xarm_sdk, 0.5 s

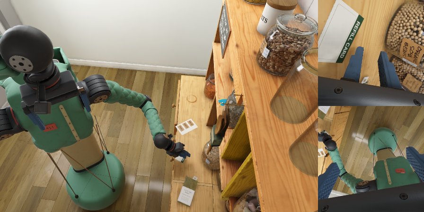R 535 96 1668, 0 0 -100, 0 -100 0, 110. L 513 589 900, 47 60 -65, 40 52 76, 26. Camera 952 146 2125, -55 31 -78, 49 87 0
right.set_servo_cartesian([535.1, 96.3, 1667.8, 179.9, 0.1, 0.0])
right.set_gripper_position(850)
left.set_servo_cartesian([513.4, 588.8, 900.3, 130.9, 0.0, 142.0])
left.set_gripper_position(197)

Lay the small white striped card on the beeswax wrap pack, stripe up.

right.set_servo_cartesian([535.3, 95.4, 1667.5, 179.9, 0.1, 0.0])
left.set_servo_cartesian([499.6, 603.6, 899.5, 130.0, -0.1, 143.5])
